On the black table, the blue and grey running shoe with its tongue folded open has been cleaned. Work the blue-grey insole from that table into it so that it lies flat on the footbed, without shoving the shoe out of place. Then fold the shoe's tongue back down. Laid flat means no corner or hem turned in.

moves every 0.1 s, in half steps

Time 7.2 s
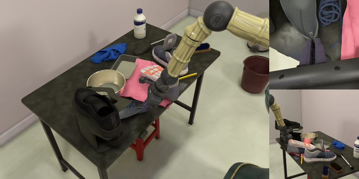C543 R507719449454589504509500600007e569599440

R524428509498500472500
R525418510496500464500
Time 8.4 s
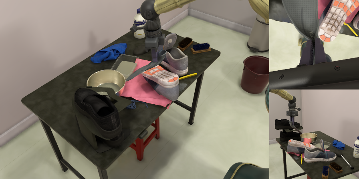C543 R522661468512599502526495596006e583574443

R568440574517518481500
R580452580520516477500
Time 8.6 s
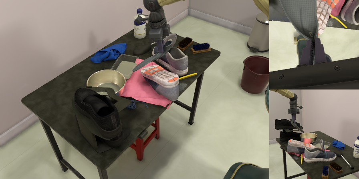C543 R530655477520598508532486594006e586571445

R585462582523516474500
R587472581525516473500
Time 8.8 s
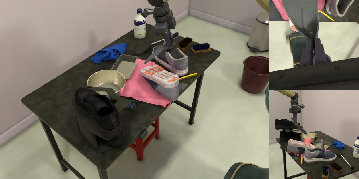C543 R539651486530594514536475590006e587569445

R588484583525516473500
R588494583525514473500
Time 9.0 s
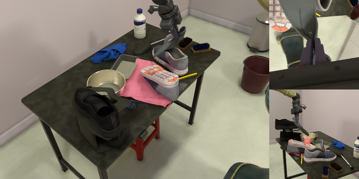C543 R549650495540589521538463585006e588569445

R583502578523512474500
R575508571522508472500
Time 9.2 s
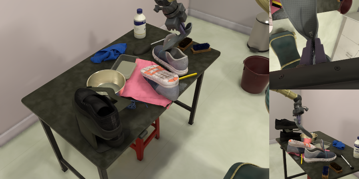C543 R557650503549583526537453580006e588570447

R563516559519500469500
R548522546514494469500
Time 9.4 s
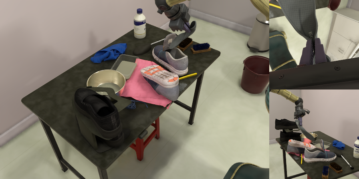C543 R564653509558575531530444577006e586573448

R533526533511488471500
R525526524507486472500
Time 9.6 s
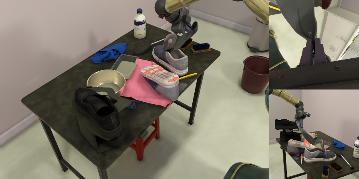C543 R567656512564567537521439576006e584577448

R517522516505488478500
R510514511504492485500
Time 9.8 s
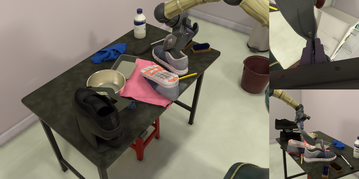C543 R569658514568562540513436576006e582581448

R505506506503496492500
hold
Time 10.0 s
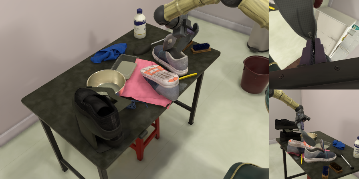C543 R569658515569560541511436576006e581582448

hold
hold
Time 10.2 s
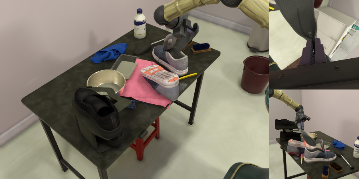C543 R569658515569560541511435576006e581582448

hold
hold
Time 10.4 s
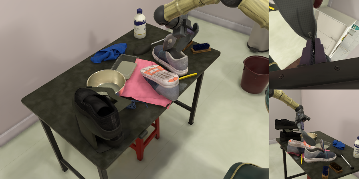C543 R569658515569560541511435576006e581582448

hold
hold
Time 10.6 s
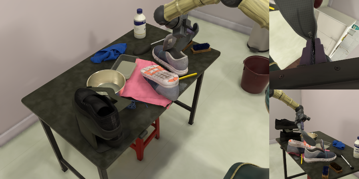C543 R569658515569560541511435576006e581582448

hold
hold
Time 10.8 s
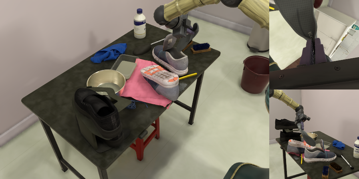C543 R569658515569560541511435576006e581582448

hold
hold
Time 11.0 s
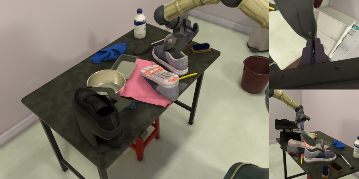C543 R569658515569560541511435576006e581582448

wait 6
R498518505504500503500
R496536511507502506500
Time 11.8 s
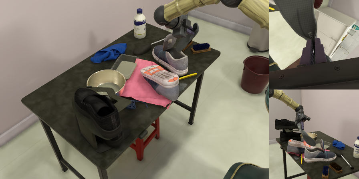C543 R569660515568560542511435575006e580583448

R495546513510502506500
R495548513512502506500
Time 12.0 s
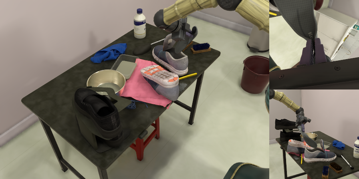C543 R568665517567560543514432572006e579586449

R495548513512502507500e493530508
R495548513512500507500
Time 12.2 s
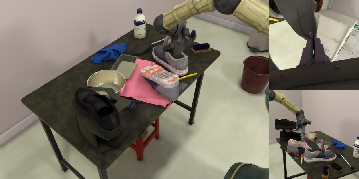C543 R568670518566560545516430569006e578590450

R496546511511500508500
R494544507511502510500
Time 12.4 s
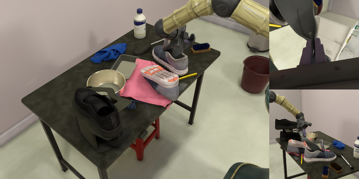C543 R567675519564560548518427566006e577593450

R494542505510504511500
R494540505510504513500
